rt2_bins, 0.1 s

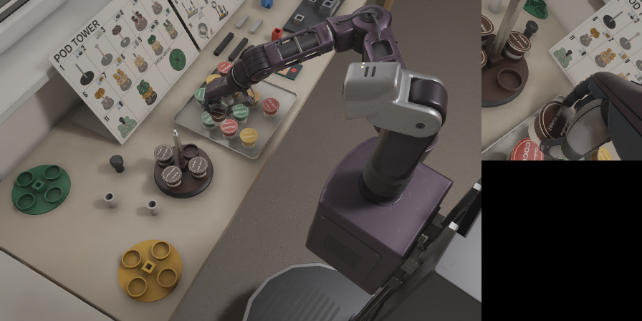R 519 -131 124, 1 0 -100, 87 49 1, 25, tips 13 13 104, 13 64 105, 5 38 53, -9 34 48, -18 34 43. Base. Camera -1 396 999, 36 -42 -83, -77 -64 0

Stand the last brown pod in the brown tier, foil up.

0 131 146 126 128 128 119 223 128 128 128 128 128 128 128 128 128 128 128 128 128 128 128 128 128 128
